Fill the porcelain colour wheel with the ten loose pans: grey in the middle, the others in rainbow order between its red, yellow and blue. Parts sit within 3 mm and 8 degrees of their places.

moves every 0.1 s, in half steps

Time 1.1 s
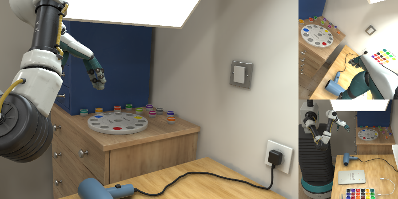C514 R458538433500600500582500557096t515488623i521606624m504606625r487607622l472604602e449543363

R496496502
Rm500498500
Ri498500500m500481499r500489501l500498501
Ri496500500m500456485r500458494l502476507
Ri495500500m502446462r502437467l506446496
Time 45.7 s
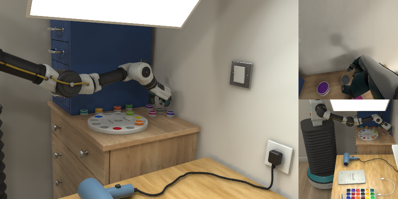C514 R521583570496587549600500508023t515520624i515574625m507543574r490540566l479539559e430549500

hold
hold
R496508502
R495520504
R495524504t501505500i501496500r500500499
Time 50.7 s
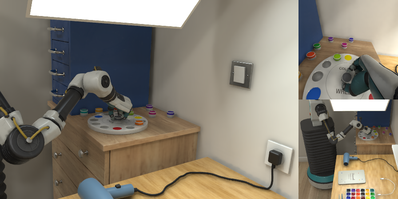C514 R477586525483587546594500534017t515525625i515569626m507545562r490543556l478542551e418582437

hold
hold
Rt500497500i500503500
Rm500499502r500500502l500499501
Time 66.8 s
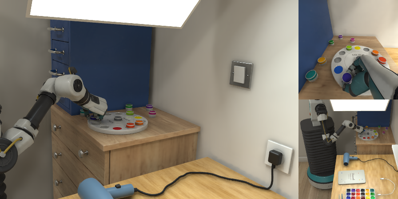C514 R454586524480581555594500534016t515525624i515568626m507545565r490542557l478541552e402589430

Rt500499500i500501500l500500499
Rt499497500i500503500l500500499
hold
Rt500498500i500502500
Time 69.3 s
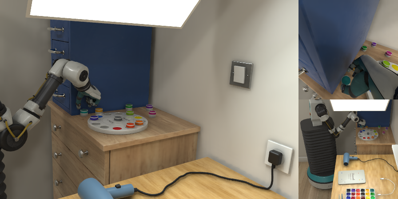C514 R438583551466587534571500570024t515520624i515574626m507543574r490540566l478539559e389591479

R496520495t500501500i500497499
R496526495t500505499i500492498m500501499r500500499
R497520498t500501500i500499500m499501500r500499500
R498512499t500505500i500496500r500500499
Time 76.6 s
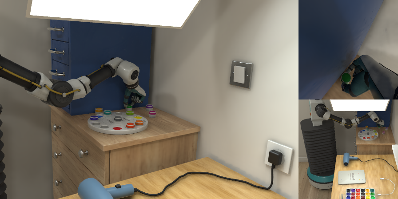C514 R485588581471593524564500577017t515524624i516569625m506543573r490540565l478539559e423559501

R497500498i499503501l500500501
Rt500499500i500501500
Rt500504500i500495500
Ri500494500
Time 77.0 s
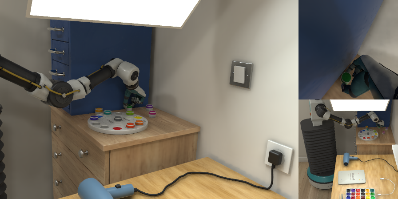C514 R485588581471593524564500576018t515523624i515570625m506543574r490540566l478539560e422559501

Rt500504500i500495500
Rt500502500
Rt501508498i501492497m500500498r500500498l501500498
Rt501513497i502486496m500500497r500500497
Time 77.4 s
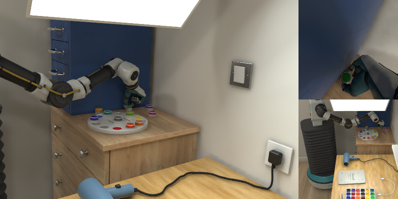C514 R485588581471593524564500576016t515525624i515568626m506543574r490540566l478539559e422559501

R497482498t501514496m500500497l501500497
R496458495t501514497i502487497m500500497r500500497
R490444478m500500497r500500497l501500497
R482446452i502486496m500500497r500500497
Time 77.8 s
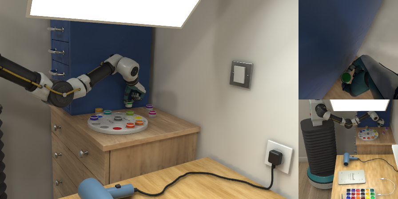C514 R485582579472593524565500576015t515526624i516567625m506543570r490540562l479539556e423559500

R474466422m500500497r500500497l500500498
R470478401m500500497r500500497l500500498
R467494395
R466506399m500500497r499501498l500501498
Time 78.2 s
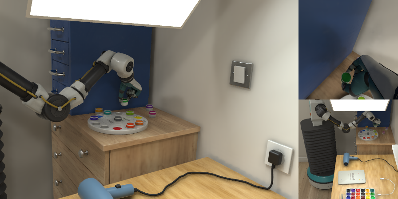C514 R480578562472593524565499576015t515525624i516567625m506543566r491540558l479539553e423570487

R471516418
R478524438
R486520464m500501499r500501499l500501499
hold
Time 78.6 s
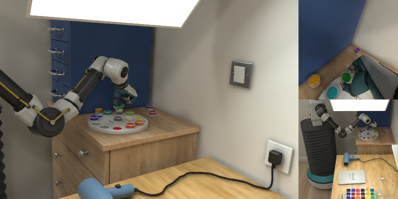C514 R476582549472593524565500576015t515525624i516567625m506544564r490541557l479541552e422578473

hold
Rt502514496m500501499r500502499
hold
R497498498
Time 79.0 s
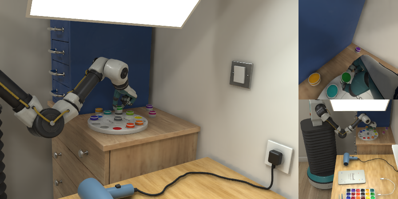C514 R476583549471593524564500576016t515526624i516567625m506545563r490543556l478541551e422578473

R498502499
R498506499
R500510500
R498510499
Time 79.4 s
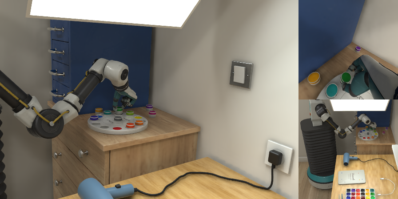C514 R476584549471593524564500576016t515526624i516567625m506545563r490543556l478541551e422578472

R498510499
R497508501
hold
hold
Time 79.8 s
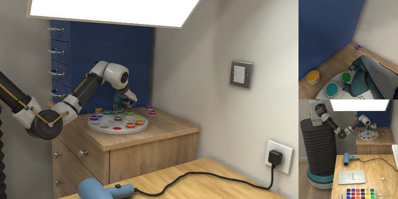C514 R476586549471593524564500577016t515526624i516567625m506545563r490543556l478541551e421579472

hold
Rt501511498i501490498
Rt500504499i500497499
Rt500499500i500501500
Rt500498500i500502500
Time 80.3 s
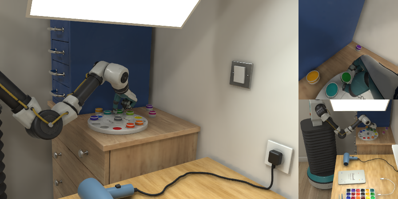C514 R476586549471593524564500577017t515525624i515568625m506545563r490543556l478541551e421579472

hold
hold
Rt500497500i500503500
hold
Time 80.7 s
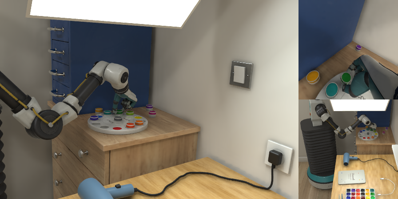C514 R476586549471593524564500577020t515523624i515570625m506545563r490543556l478541551e421579472

R498492499m500499503r500498502l500499502
R499482502500502500500i500502500m500498507r500499504l500499503
R505470508502504501500t500499500m500498507r500497504l501498504
R521468524503516502500m500500506r500499505l501499505
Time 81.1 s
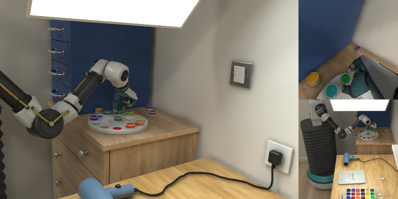C514 R477584550471593525565500576023t515521624i515573625m506543569r490541559l478540554e422578473

R542472543503526502500m500500505r500500504
R564480565505536503500r500500504l500500503
R576486580507540504500m500500502
R582494585507542504500r500500502l500500502
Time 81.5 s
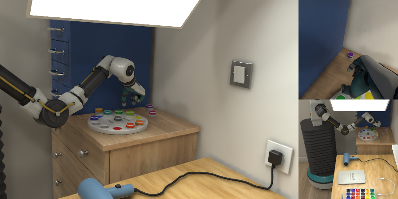C514 R488580561474591533580500561023t515520624i515574625m506543574r490540564l479539558e423571485

R583498584505542503500
R575502577506542501500r500500501
R568504570507540500500
R551510555507534500500
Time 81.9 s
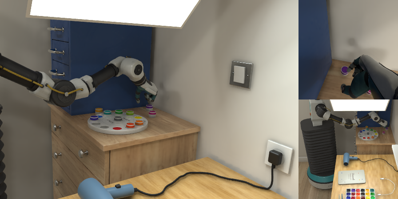C514 R504581577482588543593501537024t515520624i515574625m506543574r490540566l479539560e426556500

R536512537505526499500
R518510520503516499500
R506502506501508498500
hold
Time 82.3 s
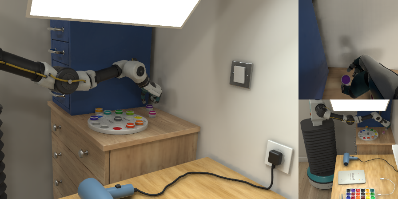C514 R509583583487587547597501526024t515520624i515574625m506543574r490540566l479539560e427548505

R497496498
hold
hold
R495508501
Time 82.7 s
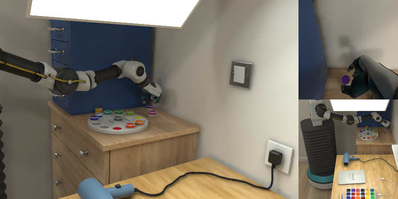C514 R509583583488587547597500525024t515520624i515574625m506543574r490540566l479539560e426548505

R495518501
R495524501t500504500i500495499l500500499
R496518500t500502500i500497500l501500500
R497510498t500504500i500495500
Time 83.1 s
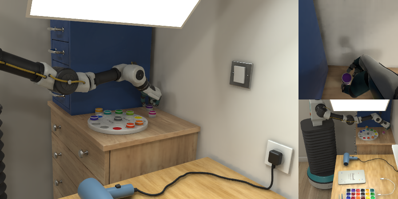C514 R509588583488587547597500526020t515522624i515571625m506543574r490540566l479539559e426548506

Rt500499500i500501500
Rt500499500i500501500
Rt500503500i500496500
Ri499496500
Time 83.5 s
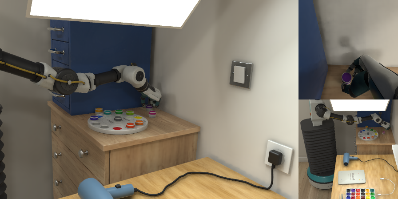C514 R509588583488587547597500526018t515524624i515569625m506543574r490540566l479539560e426548506

Ri499495500
Ri500497500
Rt501507499i502492498m500500499r500500498l500500498
Rt501513497i502487496m500500497r500500497
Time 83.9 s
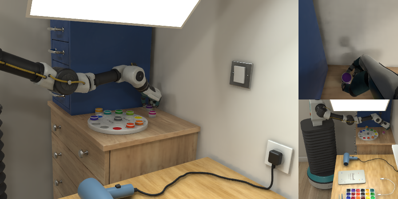C514 R509588583488587547597500525016t515524624i515568626m506543574r490540565l479539559e426548506

R496492500t501514497i502487496l500500497
R495472497t501515496i502487496m500500497r500500497
R491450492m500500497r500500497l501500497
R479446476500504500500i501487497m500500497r500500497
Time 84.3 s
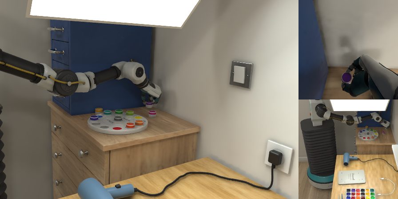C514 R508583582488587547597500525015t515526624i516567625m507543569r490540561l479539555e426549505

R466456459500508500500m500500497r500500497l500501498
R454470440500510500500m500500497r500500497l500500498
R445476428500510500500
R436486419500510500500t501513497i502485496m500500497r499501498l500501498
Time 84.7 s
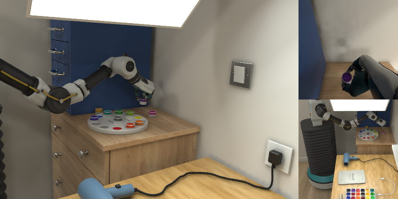C514 R501578572491587548598499519014t515526624i515568625m507543566r491540558l479539553e421564498

R431492413500510500500
R428496409499510502500
R427498406499512502500m500501499r500501499l500501499
R429498407499512502500
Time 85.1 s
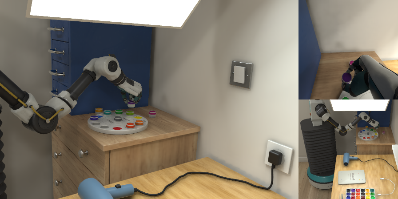C514 R487577553496587549599499510015t515526624i515567625m507544563r490541557l478541551e413579486

R429498407499512502500
R429498407500510500500m500501499r500502499
R427498406500510500500
R427500406499512502500
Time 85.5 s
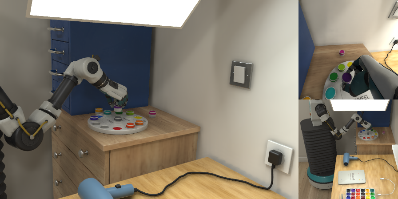C514 R474577534500587549600499503016t515526624i515567625m507545562r490543556l478542551e405588472

R428500409499512502500
R431504413499512502500
R435510418497512501500
R446516431497510501500
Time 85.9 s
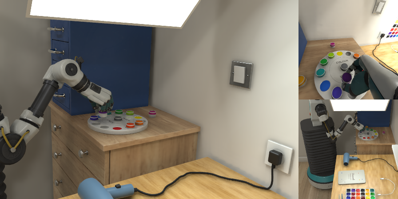C514 R461579517503587548600499494016t515526624i515567625m507545562r490543556l478542551e396594458

R459524448499508502500
R474522466500506500500
hold
R495502497
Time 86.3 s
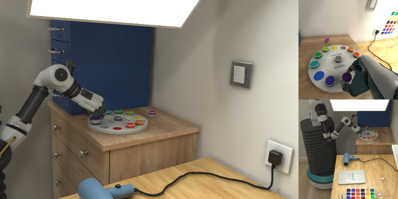C514 R457582511505587548600500491016t515526624i515567625m507545562r490543556l478542551e389596448

hold
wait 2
Rt500514497
R498500503
R497506505
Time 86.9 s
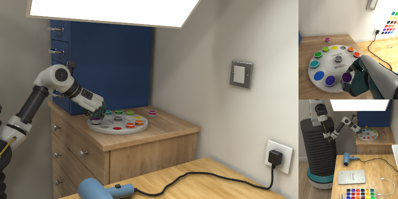C514 R457583511505587548600500491016t514526624i515567625m507545562r490543556l478542551e389596448

R497510505
R498510503
R497510501
R498510499
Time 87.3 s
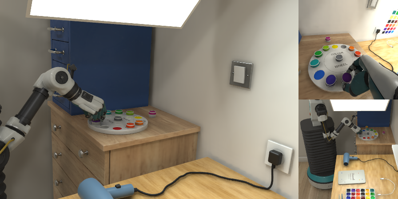C514 R457585512505587548600500491016t514526624i515567625m507545562r490543556l478542551e387596448

hold
hold
hold
Rt501508498i502491498
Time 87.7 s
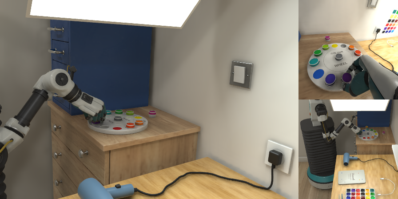C514 R457586512505588548600500491016t514526624i515567625m507545562r490543556l478542551e387596447

R497498501t500501500i500499500
Rt500498500i500502500
Rt500497500i500503500
hold
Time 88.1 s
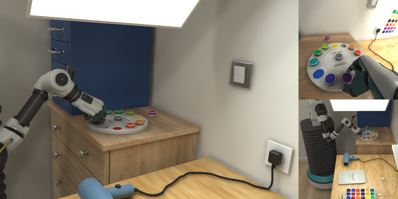C514 R457586512505587548600500491020t514523624i515570626m507545562r490543556l478542551e386596447

Ri500501500
Rt501497500i500504500m500499503r500499502l500499501
R499494502m500499506r500496503l501497503
R498488503500498500500r500499505l500498505
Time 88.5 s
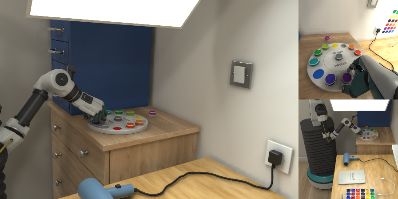C514 R457586512505587548600500491024t515520624i515574626m507544567r490540558l479539553e387596447

R498478503m500500506r500499504l500499503
R497470510500492500500m500500506r500501505l500500502
R496470526497482501500l501500502
R496474542496472500500m500500503r500500503
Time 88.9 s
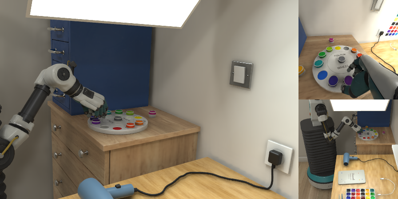C514 R457581515501588548600500499025t515520624i515574626m507544573r490541564l479539557e391596450

R496482558496466500500l500500502
R495488567496462500500r500499502l500500502
R493492570496462500500
R492494572496462500500l500500502
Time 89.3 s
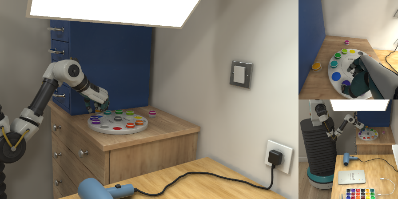C514 R456580526491589544598500520025t515520624i515574626m507544574r490540566l479539559e395594461

R492496572497462498500
R493496570497460498500
R493496570497462498500
R493496570497462498500
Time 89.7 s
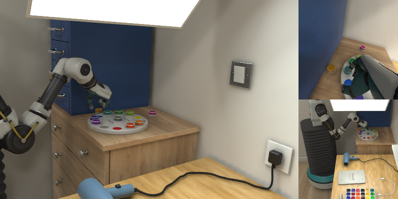C514 R455580541480591537588500548025t515520624i515574626m507544574r490540566l478539560e398591472

R492496569498462496500
R493498568498462496500
R493502563498462496500
R494506554498466496500
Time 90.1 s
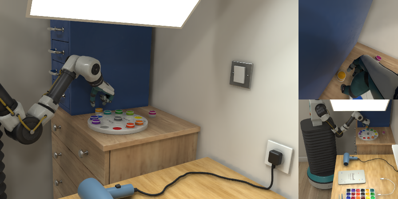C514 R453581554473592528573500569025t515520624i515574626m507544574r490540566l478539560e401587482

R495512541498472496500
R495512525499482497500
R496506511
R498498503500498500500
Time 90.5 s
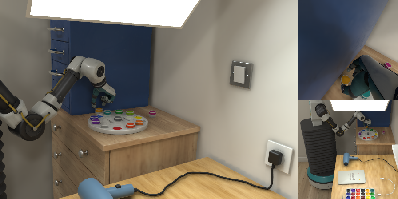C514 R453583558471593524565500576025t515520624i515574626m507544574r490540566l478539560e402585485

hold
R498496499
hold
hold
R497508498
